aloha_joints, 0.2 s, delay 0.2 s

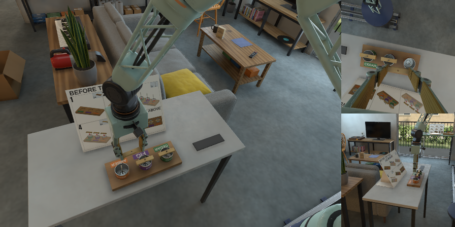R joints -39 45 106 -2 30 36, 624 475 153, 1 -1 -100, -8 100 -2, 76. Torso joints 260. Base. Camera 172 569 872, 59 -33 -73, -41 -91 8
[-0.681, 0.781, 1.844, -0.033, 0.519, 0.633, 0.43, 0.260, 0.000, 0.000, 0.000]

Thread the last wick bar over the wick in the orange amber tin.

[-0.740, 0.810, 1.796, 0.006, 0.535, 0.713, 0.38, 0.260, 0.000, 0.000, 0.000]
